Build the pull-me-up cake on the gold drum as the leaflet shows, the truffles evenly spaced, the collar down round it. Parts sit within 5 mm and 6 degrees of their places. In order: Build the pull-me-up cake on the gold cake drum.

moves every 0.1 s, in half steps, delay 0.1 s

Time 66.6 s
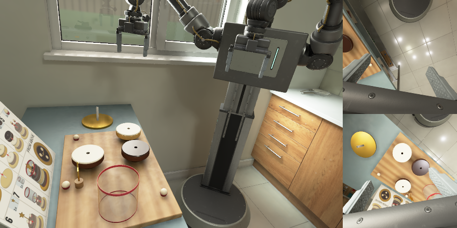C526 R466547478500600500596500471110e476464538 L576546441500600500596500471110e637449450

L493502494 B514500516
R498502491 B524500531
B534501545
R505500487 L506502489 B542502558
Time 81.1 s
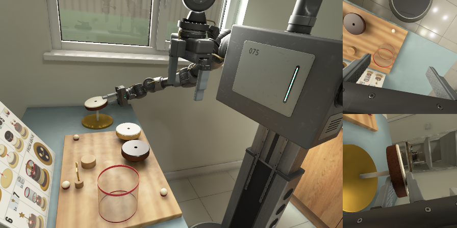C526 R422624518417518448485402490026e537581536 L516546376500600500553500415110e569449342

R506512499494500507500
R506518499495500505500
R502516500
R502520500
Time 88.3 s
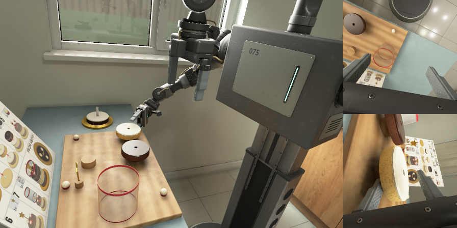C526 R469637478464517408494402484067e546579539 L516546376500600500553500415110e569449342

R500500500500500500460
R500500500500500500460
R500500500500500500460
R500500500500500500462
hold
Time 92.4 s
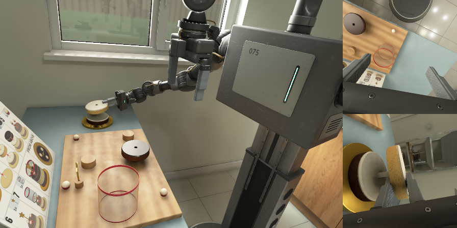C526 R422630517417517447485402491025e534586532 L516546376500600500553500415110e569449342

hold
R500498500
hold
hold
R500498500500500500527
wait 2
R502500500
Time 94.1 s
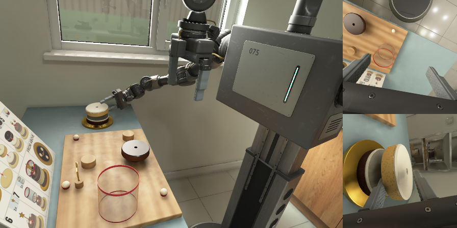C526 R421635517423541452465409478052e531577537 L516546376500600500553500415110e569449342

R505514503519500469500
R507512504518500471500
R507510504518498471500
R509506504515498477500
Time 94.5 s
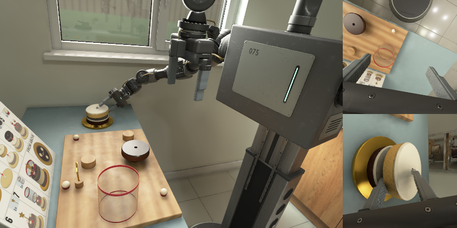C526 R422638517434562458447422467052e525570540 L516546376500600500553500415110e569449342

R513502509511500484500
R520502512506500489500
R525498515
R524498513
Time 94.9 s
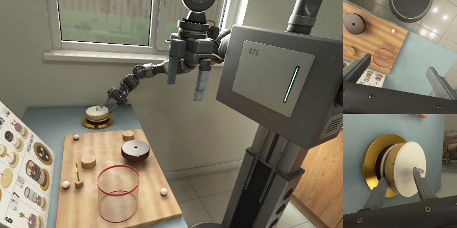C526 R424638519442572462439431461052e524566542 L516546375500600500553500415110e569449342

hold
hold
hold
R500500500
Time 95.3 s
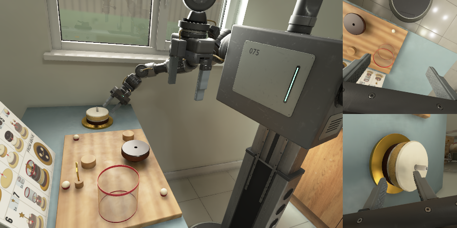C526 R427638521442572462439431461052e526565542 L516546376500600500553500415110e569449342

hold
R510494492500498502500
R522484474497492505500
R538476453494486511500e546502514
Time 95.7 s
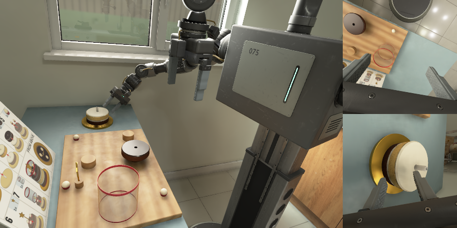C526 R427638520442572462440430461052e526565542 L516546376500600500553500415110e569449342

R554474434489480514500e561508512
R567478420486476518500e568518508
R575480413484472519500
R576480409482472517500
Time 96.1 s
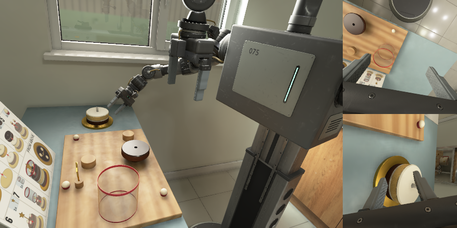C526 R437634508441564451451423459052e537567545 L516546375500600500553500415110e569449342

R576480409482472517500
R578480410480472516500
R580482410481472514500
R577482412481472512500e536514495
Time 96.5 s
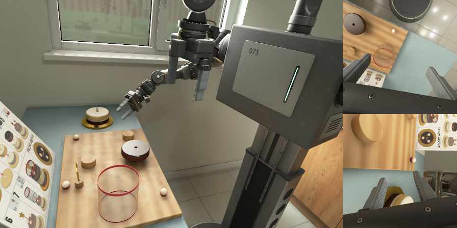C526 R454629488446548431470412462052e552573543 L516546376500600500553500415110e569449342

R577482412479472512500e530512494
R577482412477472512500
R579482412477472512500
R576482418480472510500
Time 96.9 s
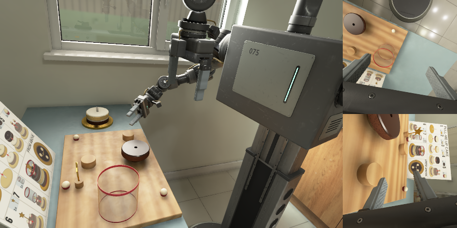C526 R470626470457533416485406470052e558576542 L516546376500600500553500415110e569449342

R573484423480474508500
R560486435482478507500
R547488448487482503500
R531492470491488502500
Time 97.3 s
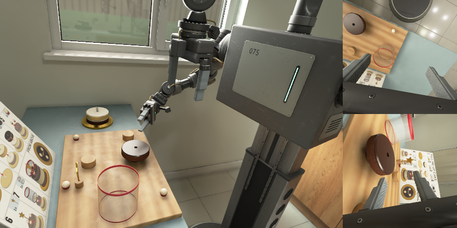C526 R482623457469521407494402480052e560579540 L516546375500600500553500415110e569449342

R515496485
hold
R500500500
hold
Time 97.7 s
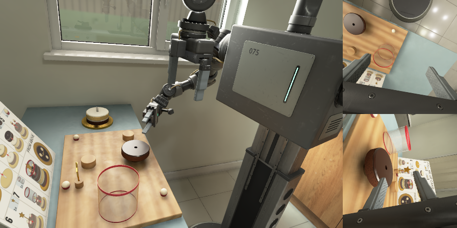C526 R486622453474517405496401483052e560580539 L516546376500600500553500415110e569449342

hold
hold
R498518498500500500514
R499536494
R500546492
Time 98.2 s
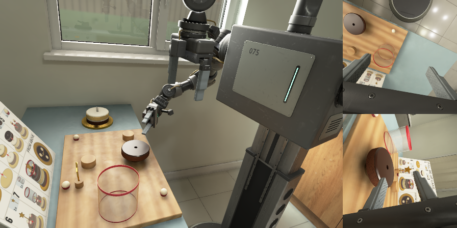C526 R486624453474517405496401483054e559581539 L517546375500600500553500415110e569449342

R498546491
R496546489
R495542483
R493532472
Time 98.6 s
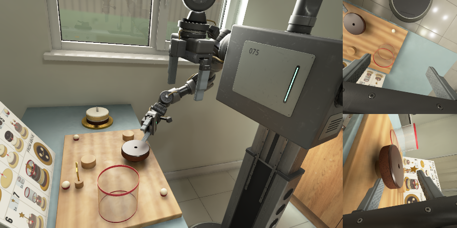C526 R485634450474517405496401484066e556587534 L516546376500600500553500415110e569449342

R491520463
R490510459
R490502459
R493500474
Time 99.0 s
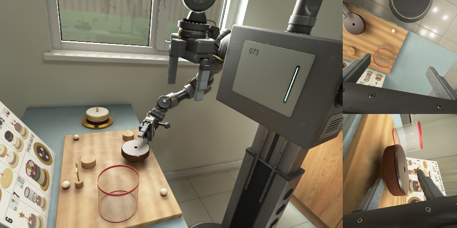C526 R483637442474517405496401484066e553591530 L516546375500600500553500415110e569449342

R498498489
hold
hold
hold
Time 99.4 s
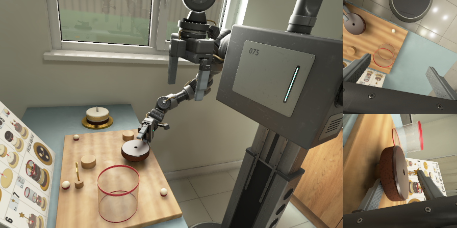C526 R483637441474517405495401483066e553592529 L516546376500600500553500415110e569449342

R500500500500500500460
R500500500500500500460
R500500500500500500460
R500500500500500500473
hold
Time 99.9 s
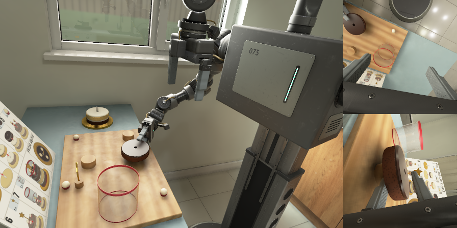C526 R483637441474517405495401483031e553592529 L516546375500600500553500415110e569449342

hold
hold
R500498500500500500497
hold
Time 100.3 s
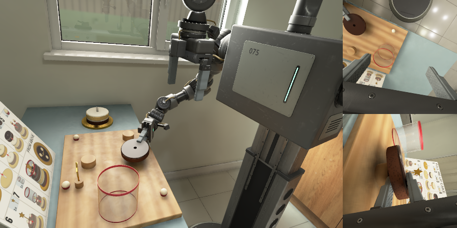C526 R483637441474517405495401483025e553592529 L516546375500600500553500415110e569449342

hold
hold
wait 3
R500486500
R500474500
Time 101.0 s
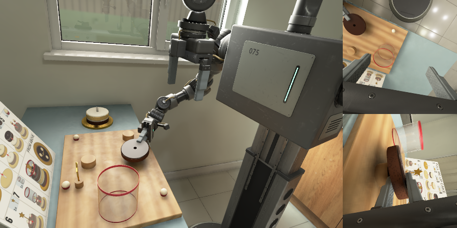C526 R483636441474517405495402483024e553592530 L516546375500600500553500415110e569449342

R500478500
hold
hold
hold
R495470505500502500500
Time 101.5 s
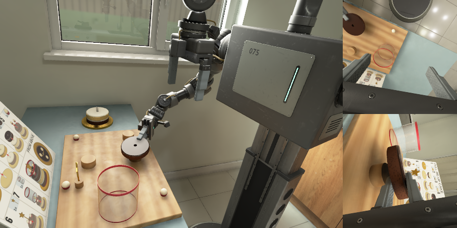C526 R483634441474518405495402483024e554591530 L516546375500600500553500415110e569449342

R486444518500508500500
R463438543500518500500
R441452568500528500500
R426470585498536502500
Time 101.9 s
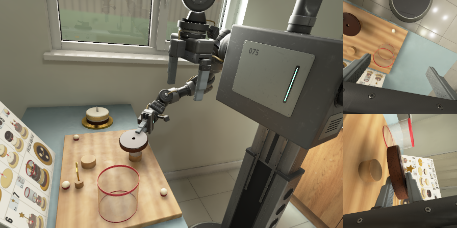C526 R479626445468518407494402483024e556588533 L516546375500600500553500415110e569449342

R418488593498540502500
R415498597498542500500
R414500599500542500500
R416500599500542502500
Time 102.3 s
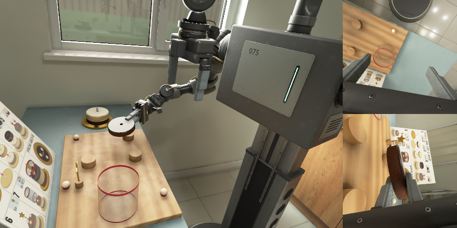C526 R464622463445518418490402485024e561588533 L516546376500600500553500415110e569449342

R418500600500542502500
R418500600500542500500
R416500601500542500500
R418498602500542500500e477518485
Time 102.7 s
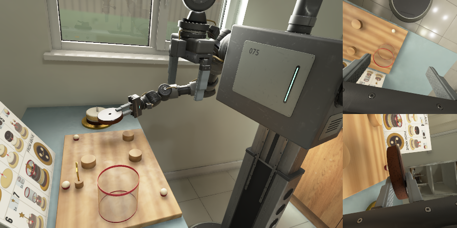C526 R445622486422518440486402489024e560592529 L516546376500600500553500415110e569449342

R418500602500542500500e471518484
R424502595500540502500e467518481
R431504588500538502500
R445510570500530500500
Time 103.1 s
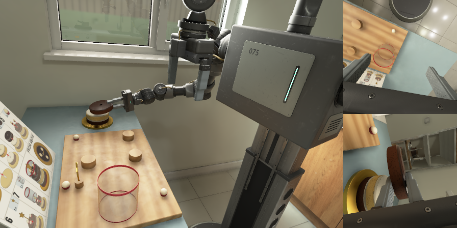C526 R429622506409517463484401494024e554595526 L516546376500600500553500415110e569449342

R461512551500522500500
R478510526
hold
hold
